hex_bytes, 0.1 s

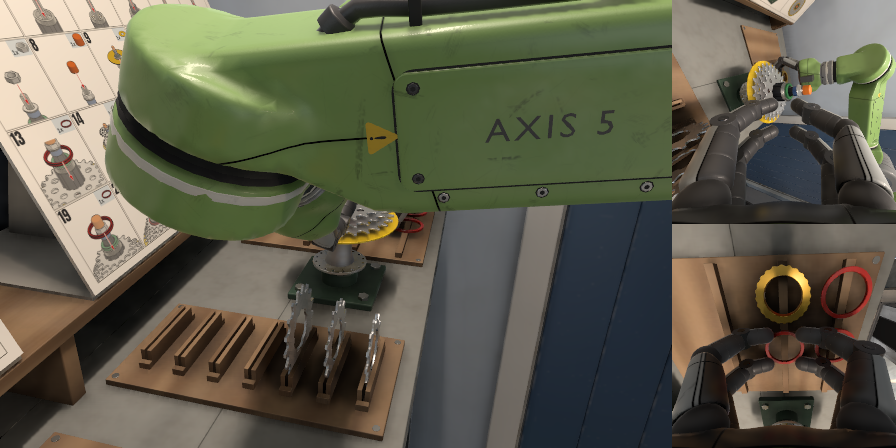R 45 295 665, 0 100 0, 97 0 -25, 21, tips 18 -18 131, 18 20 131, -18 20 132, -18 -19 131. L -1 155 434, 17 42 89, 32 -88 35, 13, tips 18 15 146, 18 -15 147, -18 -14 147, -18 15 146. Base. Camera 300, 1 41 91, 100 -2 0

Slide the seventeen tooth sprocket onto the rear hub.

800800800800800800D5B8008168018007EB7F68007E27F28008167FB7FA7E97C2867762921E62800800800800800800800800800800800800800800800
